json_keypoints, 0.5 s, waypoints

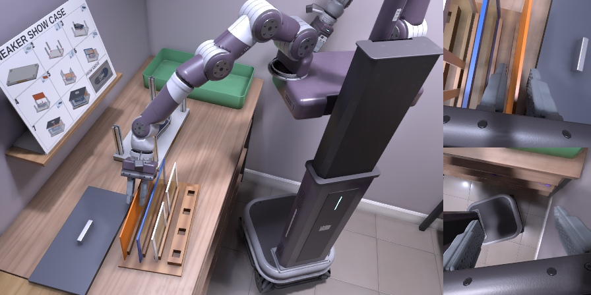R 351 -31 280, -2 43 -90, 99 -12 -7, 94. L -164 712 120, -52 24 -82, 36 93 4, 28. Base. Camera -807 670 993, 66 -22 -71, -24 -97 7
{"right": {"points": [352.5, -82.9, 388.0, 294.2, -24.2, 284.0, 407.1, -37.5, 275.7]}, "left": {"points": [-101.5, 683.0, 217.8, -155.6, 734.5, 120.8, -173.1, 689.6, 118.8]}, "base": [0.0, 0.0, 0.000]}

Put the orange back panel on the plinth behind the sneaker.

{"right": {"points": [352.7, -83.1, 387.9, 294.2, -24.5, 284.0, 407.1, -37.7, 275.6]}, "left": {"points": [-102.8, 682.5, 218.4, -161.2, 721.1, 120.3, -168.5, 702.3, 119.4]}, "base": [0.0, 0.0, -0.001]}
